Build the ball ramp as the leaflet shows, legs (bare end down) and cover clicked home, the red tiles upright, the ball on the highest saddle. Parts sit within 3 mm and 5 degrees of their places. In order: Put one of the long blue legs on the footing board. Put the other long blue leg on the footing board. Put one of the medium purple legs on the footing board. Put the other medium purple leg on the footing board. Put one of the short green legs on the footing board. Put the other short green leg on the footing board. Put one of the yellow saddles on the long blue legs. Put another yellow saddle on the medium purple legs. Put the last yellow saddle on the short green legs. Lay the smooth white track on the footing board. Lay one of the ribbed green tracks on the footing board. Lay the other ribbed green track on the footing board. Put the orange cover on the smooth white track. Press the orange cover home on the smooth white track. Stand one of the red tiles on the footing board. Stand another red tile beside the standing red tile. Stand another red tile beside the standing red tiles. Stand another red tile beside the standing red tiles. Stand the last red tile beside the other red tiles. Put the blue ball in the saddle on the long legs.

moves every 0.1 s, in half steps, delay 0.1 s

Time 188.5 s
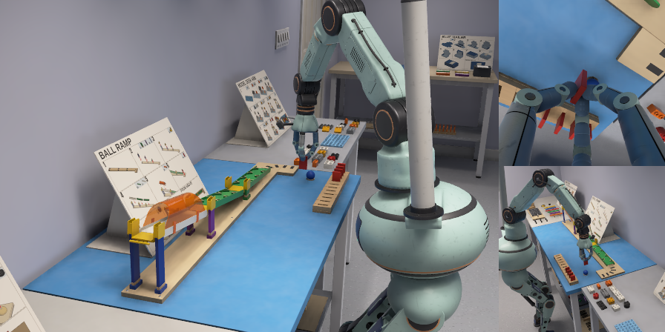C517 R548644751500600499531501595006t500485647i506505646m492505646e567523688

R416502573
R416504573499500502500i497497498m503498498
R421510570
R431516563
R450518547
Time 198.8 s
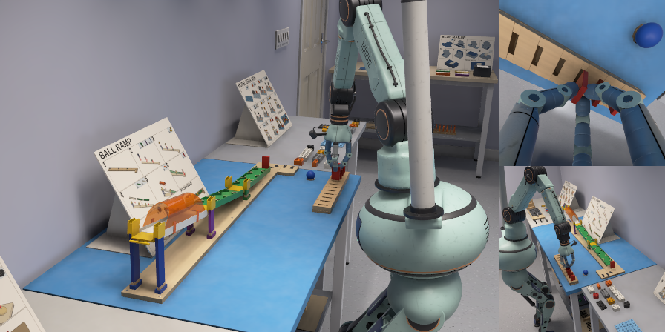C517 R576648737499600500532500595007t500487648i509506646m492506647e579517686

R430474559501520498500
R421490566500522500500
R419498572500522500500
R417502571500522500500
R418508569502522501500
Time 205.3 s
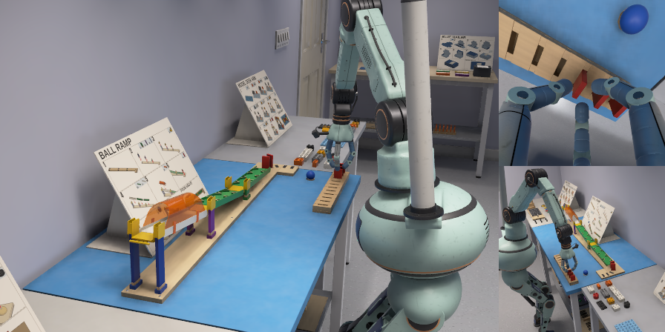C517 R580652744500600499531501595027t500479647i519511647m481511647e580521691

hold
hold
Rt500506500i495497500m504497500
hold
Rt500506500i495497500m504497500
Rt500506500i495497500m505498500
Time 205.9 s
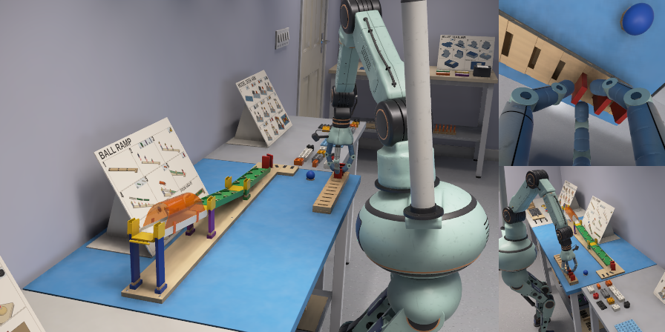C517 R580654744500600500531500595020t500483647i516509647m484509647e580522692

Rt500505500i495497500m505498500
Ri495497500m505498500
Rt500500499i499499499m505497499
Rm505496499
Rm505496499
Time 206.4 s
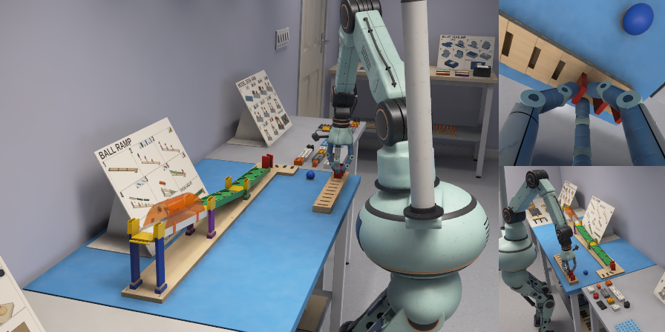C517 R580653744500600500531500595011t500487648i511507648m489508647e580522692

Rt500504499i497497499m501498499
Rt500506498i494496498m502497498
hold
Ri496497498
Ri498497499
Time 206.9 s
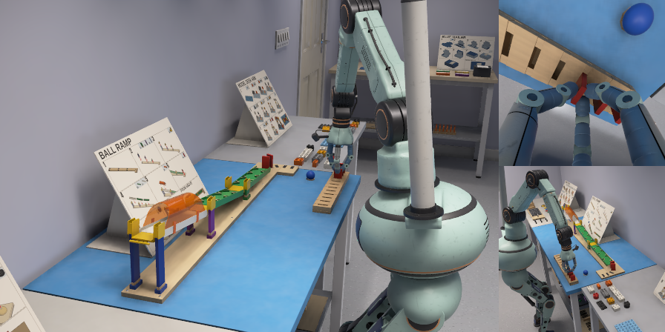C517 R580654744500600500531500595007t500486647i508506646m491506647e580522692

Ri499497499m502497498
R500498500
R500480500
R497462503500504500500
R481454516500514500500i499496499
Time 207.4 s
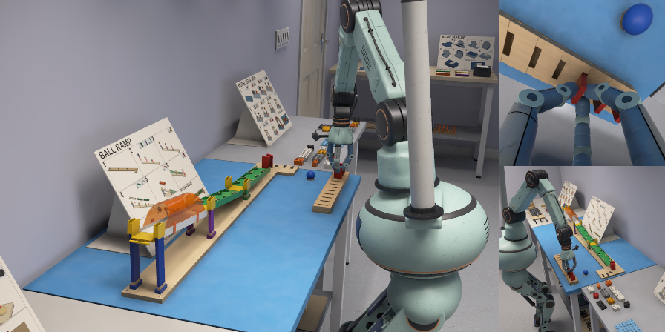C517 R580652744500600500531500595007t500486647i508506647m492506646e580521691

R462456532500524500500
R449470543500532500500
R444488545500536500500i497497498m502497499
R444500545500536500500
R444504545500536500500
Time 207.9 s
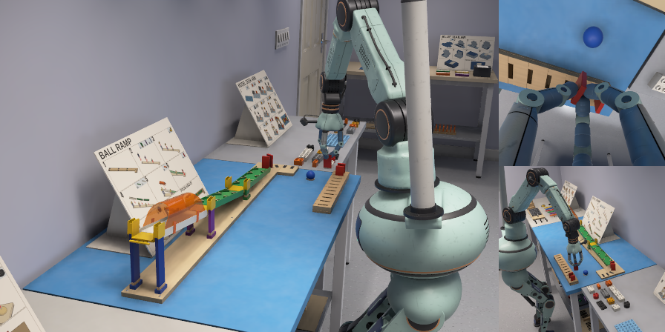C517 R570643753500600500552500585007t500486647i508506647m492506646e577521690

R444504545500536500500
R446504546500536500500
R443506547502536501500
R443510547503536499500
R443512547502536501500
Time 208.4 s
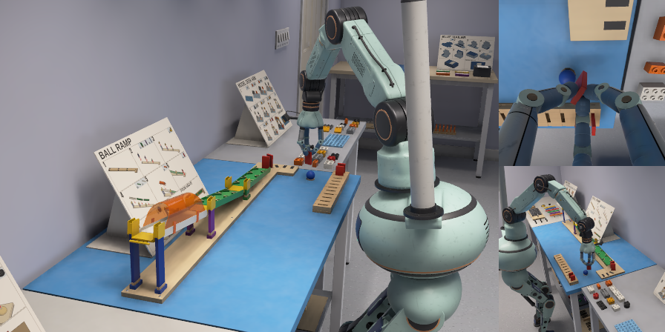C517 R555644765500600499578500563007t500486647i508506646m492506646e570531696

R444512545502536501500
R444512545500536500500
R444512545500536500500
R449510543502534501500
R453510538502530501500
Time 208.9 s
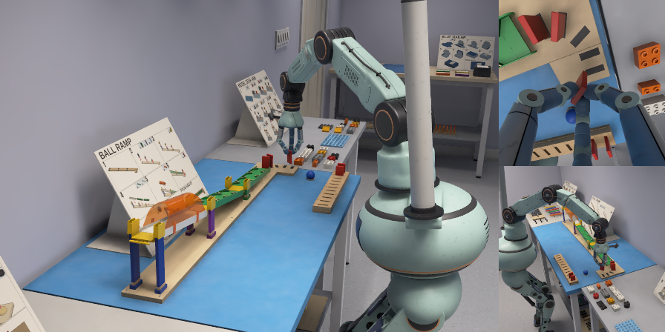C517 R539647777500600499595500533007t500486647i508506646m492506646e564548703

R465508529502522501500
R478506519502514501500
R488502510502508501500
R492500505500504500500
R497500503500502500500
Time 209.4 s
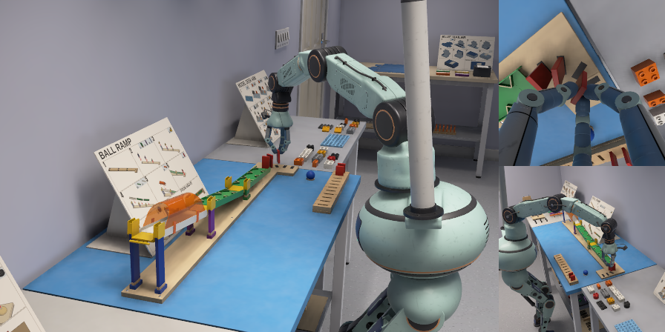C517 R531648784500600500599500514007t500486647i508506646m492506646e561560706

hold
hold
R500500500
R500502500
R502506501500502506500
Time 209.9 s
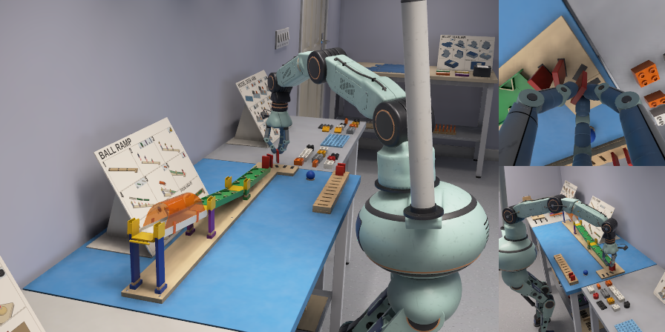C517 R530648784500600500599500513007t500486647i508506646m492506646e561561707

R502510501500504511500
R502512501
R500516500
R500514500499500502500
R500510500
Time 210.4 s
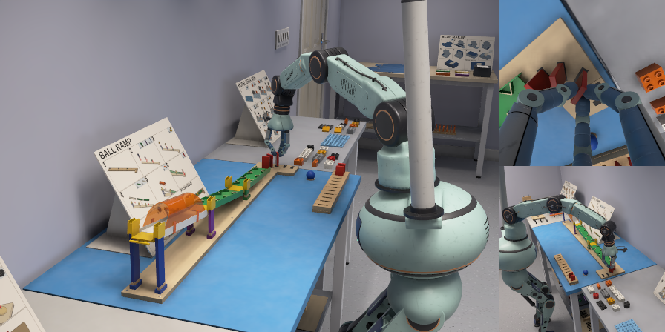C517 R530652784495600500599505512007t500486647i508506646m492506646e562561707

hold
R500502500
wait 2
Rt500504499i499497499
Rt500501500i500499500m501499500
Rt500499500i501501500m499501500
Rt500497500i503502500m497502500
Rt500495499i504502500m495502500
hold
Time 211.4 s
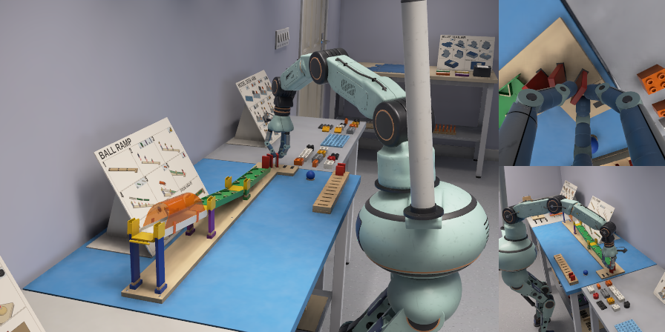C517 R530652784494600500599506512009t500485648i508507646m491507646e562562707

Rt500499499i504501500m496501500
Rt500501500i503501500
Ri503500500
Rt500501500
hold
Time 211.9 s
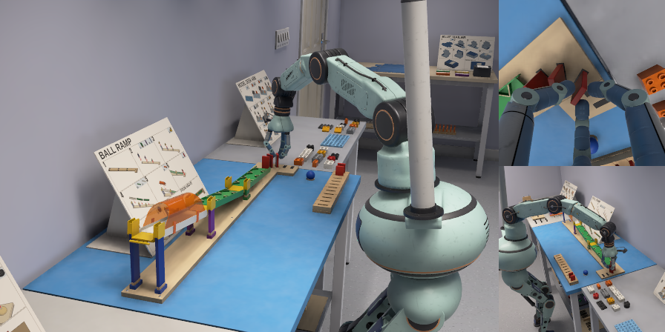C517 R530653784494600500599506512018t500482647i514508646m486509646e562562707

Rm499500500
hold
R500496500t500496500i504502500m495502500
R500480500
R505464498500498500500
R523460485501486498500
R542464473501474498500
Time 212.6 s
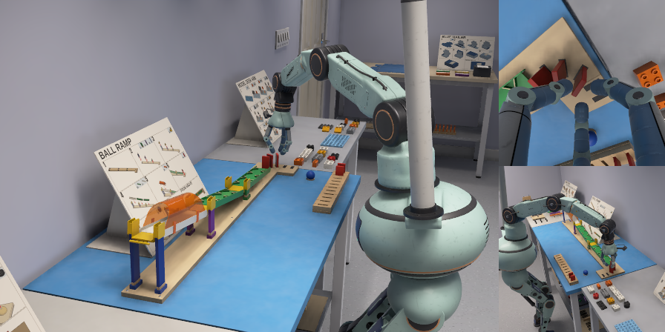C517 R531647784494600500599505514026t500479647i518510646m481510646e563559707

R554478465501466498500
R557494462501464498500
R559502465501464498500
R559502465501464498500
R557502462501462498500
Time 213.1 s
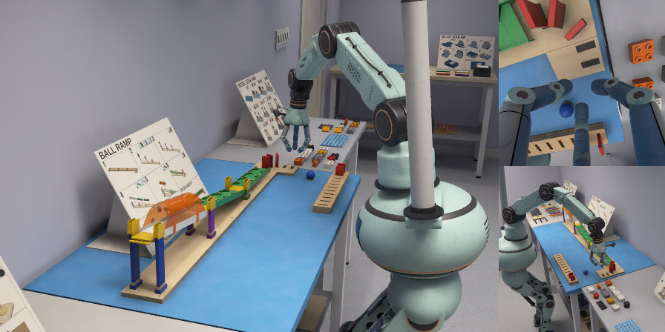C517 R546644775496600500590503544027t500479647i518510646m481511646e568541701

R557504462501464498500
R557504462499464497500
R559504465499464497500
R557504464499464497500
R557504464501464498500
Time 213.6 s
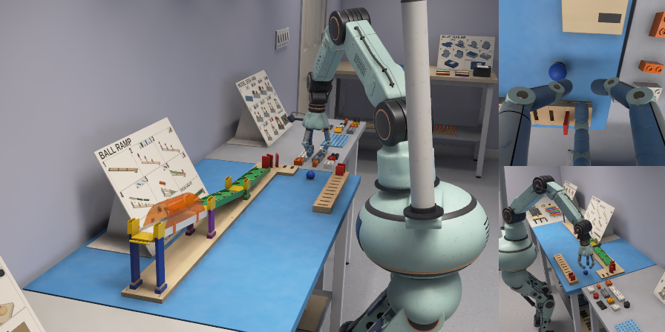C517 R562645765498600500569501572027t500479647i518510646m481511646e574531697

R557504464501464498500
R559502465499464497500
R554504465499466497500
R551504468499468497500
R539502476499474497500
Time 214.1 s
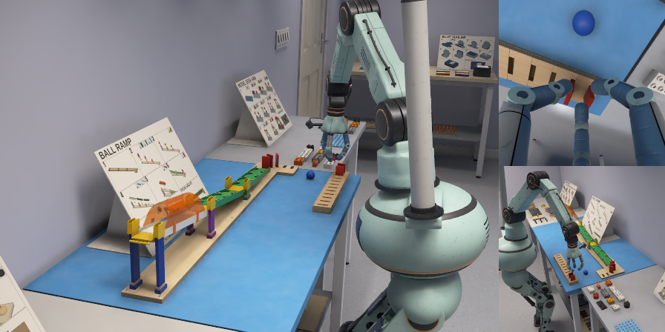C517 R578646755499600500541500591027t500479647i518510646m481511646e580524693

R525500484500484500500
R512500492500492500500
hold
R500500500
hold
R500504500
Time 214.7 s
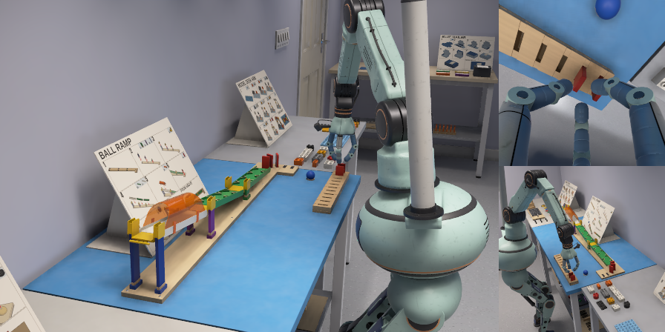C517 R583646752500600500531500595027t500479647i518510646m481511646e583522692

R500516500
R500528500
R500532500
R500528500
R501516498
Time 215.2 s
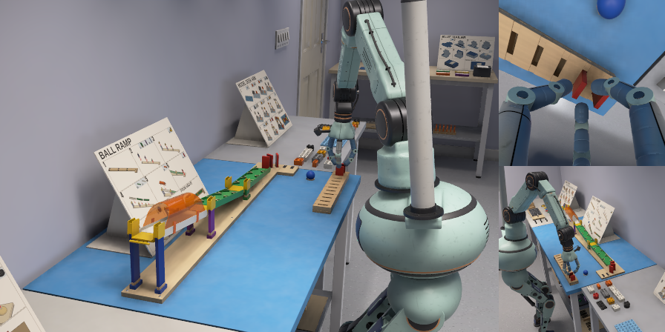C517 R583651752500600500531500595027t500479647i518510646m481511646e582525695

hold
hold
Rt500505500i496498500m504498500
hold
Rt500505500
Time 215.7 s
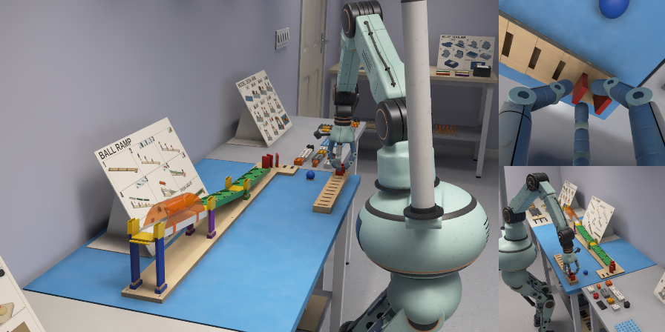C517 R583654752500600500531500595023t500481647i517510646m482510646e582526695

Rt500505500i496498500m504498500
Rt500505500i496498500m504498500
Rt500505500i496498500m504498500
Rt500501500i496497500m504497500
Ri501500500m504497500
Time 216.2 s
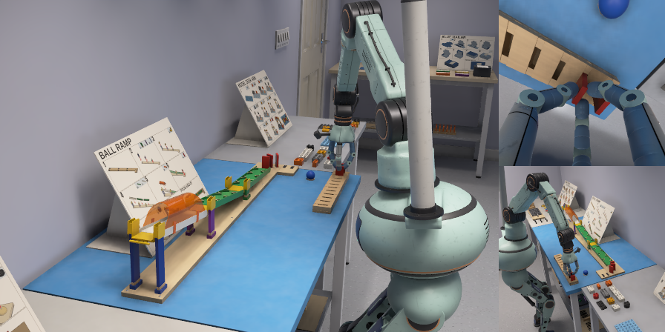C517 R583653752500600500531500595012t500487647i512508647m487508647e582526695

Rm505497499
Rt500500499m505496499
Rt500504498i496497498m503498498
Rt500506498i494496498m503497498
Rt500506498
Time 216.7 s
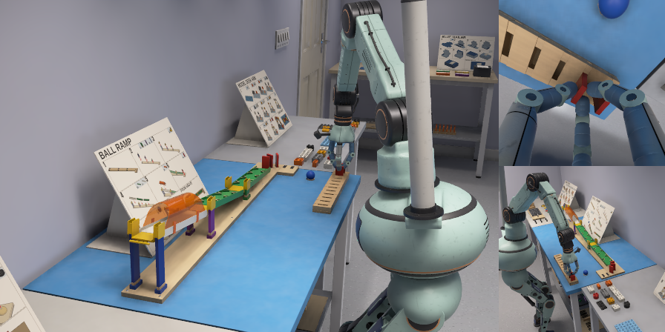C517 R583653752500600500531500595010t500486647i512507646m491506647e582526695

Ri497497499m502496498
Rm503497498
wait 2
R499480502
R497462503500502500500
R486456509500514500500
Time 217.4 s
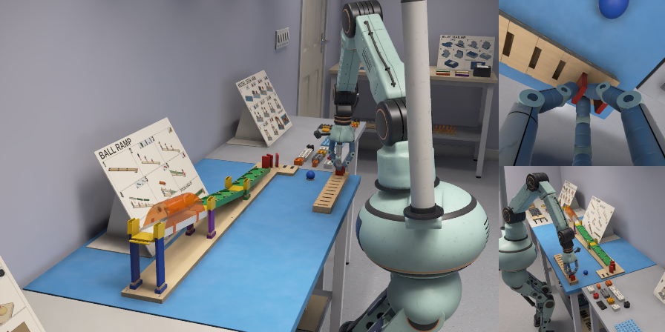C517 R583652752500600500531500595008t500487647i509507646m492507646e582525695

R474462518498526499500
R465476523498534499500
R462490526500536500500
R465498525500536500500
R464500527500538500500
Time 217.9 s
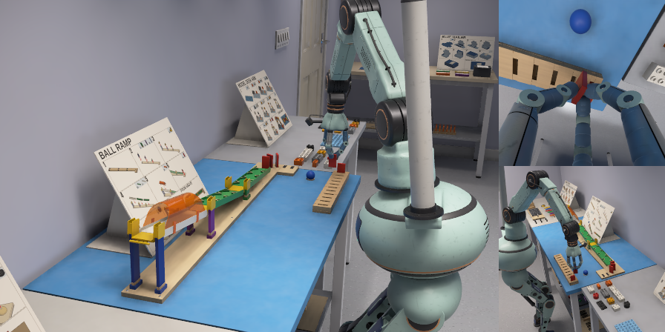C517 R576644757500600500553500585007t500487647i509507646m492507646e580523693

R463504524500536500500
R463506524501536498500
R462504526503536499500
R464506527502536501500
R465506525500536500500
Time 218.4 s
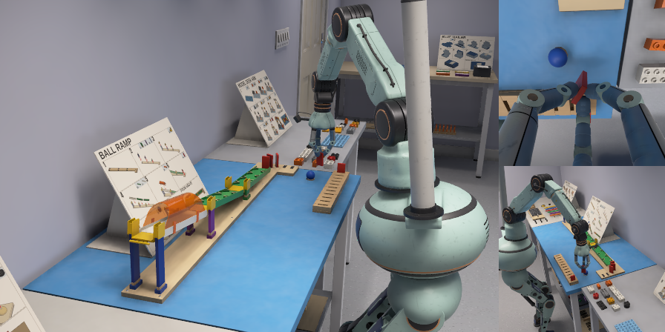C517 R566644764501600500579500562007t500487647i509507646m492507646e575529696

R465506525500536500500
R463504524502536501500
R463506524502536501500
R463506524502536501500
R465506525500536500500
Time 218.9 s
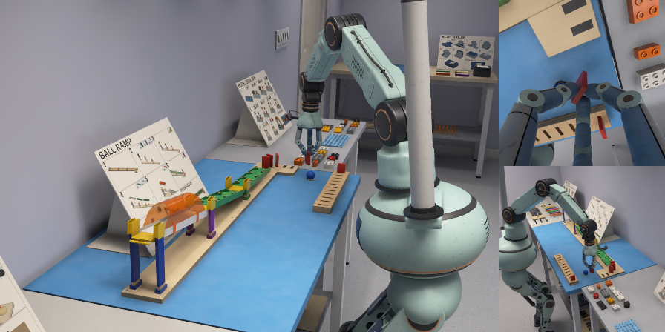C517 R555646770500600500595500531007t500487647i509507646m492507646e571536700

R465506525500536500500
R464506527502536501500
R465506525502536501500
R463504524500536500500
R465504523500534500500
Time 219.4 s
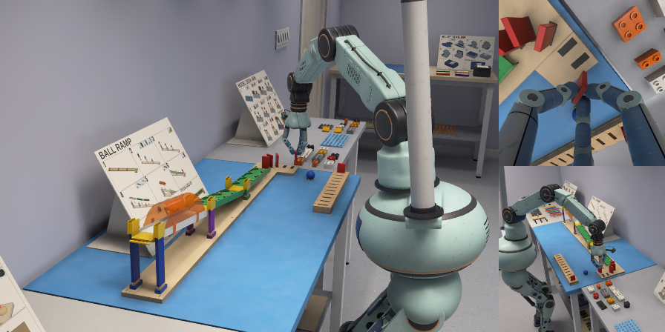C517 R546647777500600500600500498007t500487647i509507646m492507646e567545703

R468506522500532500500
R476504517500526500500
R483502511502516501500
R488502508502510501500
R494502504500506500500
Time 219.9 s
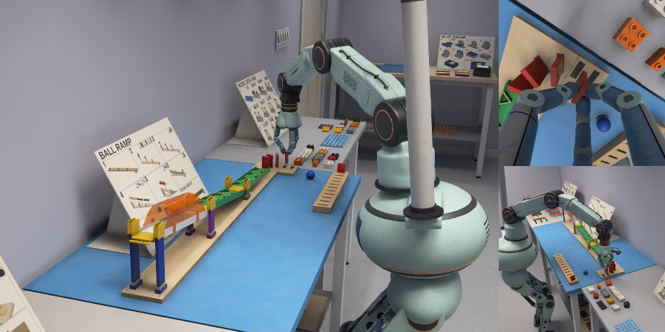C517 R538648782500600500596500472007t500487647i509507646m492507646e564554706

Ri497497498m501496498
R500500500
hold
Rm503497499
hold
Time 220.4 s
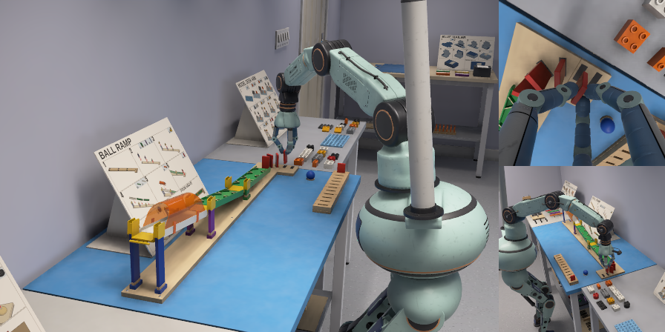C517 R537648783500600500595500469007t500487647i509507646m492506646e564555706

R500506500504500506500
R500510500507500509500
R502512501
R502512501503500503500
R500512500
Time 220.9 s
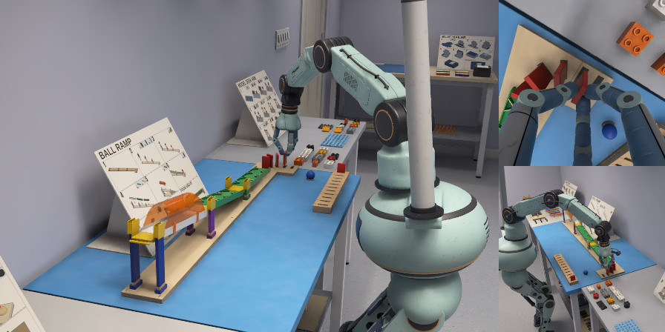C517 R537650783496600503595505469007t500487647i509507646m492507646e564553705

R500510500
hold
hold
hold
Rt500503498i499498499m501498498
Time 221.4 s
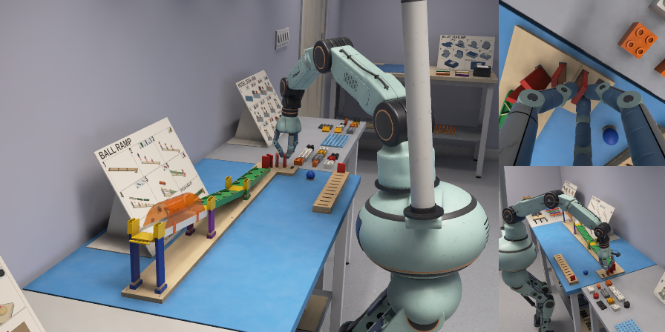C517 R537652783495600504595506469007t500487647i509507646m493507646e565553706

Rt500501500i500499500m500499500
Rt500499500i501501500m499501500
Rt500497500i503502500m497502500
Rt500496500i504502500m496502500
hold
